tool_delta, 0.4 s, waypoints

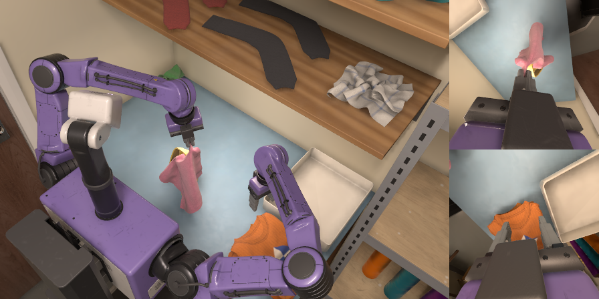R 161 1017 652, 0 100 0, 84 0 54, 60. L -69 857 754, 11 99 13, -96 14 -25, 4. Base. Camera 1189, 3 76 65, 100 -4 0

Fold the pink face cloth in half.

R500500500 L500500500500500500496 B500500500
